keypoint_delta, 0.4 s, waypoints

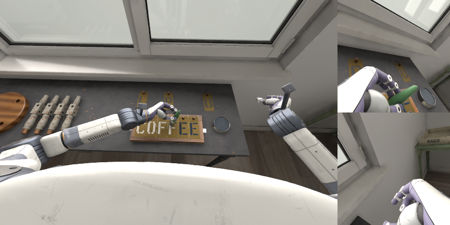R 431 483 351, -15 64 75, 98 0 19, 21, tips 15 22 124, 15 72 125, 6 43 74, -10 40 66, -22 39 60. L 29 561 305, 88 44 -21, -18 -10 -98, 15, tips 15 -31 125, 24 -60 126, 6 -61 125, -10 -43 56, -22 -42 51. Base. Head 4 60. Camera 1439, 0 87 50, 100 0 0

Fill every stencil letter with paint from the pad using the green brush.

R500500499495500499504500501t500500500i500500500m500500500r500500500l500500499 L504508480502499512498496484t502480494i498511496m500509496r500500500l501501500 B500500500 E501500
